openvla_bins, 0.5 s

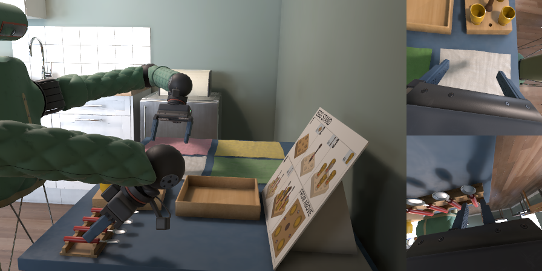R -228 199 807, -71 66 22, -10 22 -97, 28. L -115 9 1326, -16 92 -37, -97 -7 24, 109. Base. Camera 419, 2 -98 -22

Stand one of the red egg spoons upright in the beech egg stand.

126 130 128 128 128 128 65 128 128 128 128 128 128 253 128 128 128
